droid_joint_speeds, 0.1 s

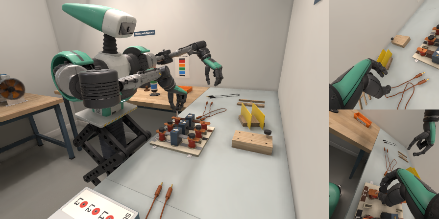R joints 101 26 -94 123 72 -52 29, 340 114 905, 0 2 -100, 27 96 2, 18, tips 16 30 124, 24 62 125, 6 64 125, -10 43 56, -22 42 51. L joints 112 93 -88 122 90 -65 11, 462 333 992, 0 0 -100, -94 34 0, 32, tips 15 -24 125, 23 -70 125, 6 -70 125, -10 -40 66, -22 -39 59. Torso joints 200. Base. Camera 701 -630 1216, -47 81 -36, 88 48 -6

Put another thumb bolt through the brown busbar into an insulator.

[0.02, -0.04, -0.21, -0.03, -0.14, 0.17, 0.07, 0.97, 0.000, 0.000, 0.000, 0.000, 0.000, 0.000, 0.000, 0.000, 0.000, 0.000, 0.000, 0.000, 0.000, 0.000, 0.000, 0.00, 0.00, 0.00, -0.01, 0.01, 0.00, -0.01, 0.68, 0.000, 0.000, 0.000, 0.000, 0.000, 0.000, 0.000, 0.000, 0.000, 0.000, 0.000, 0.000, 0.000, 0.000, 0.000, -0.002, 0.000, 0.000, 0.00]
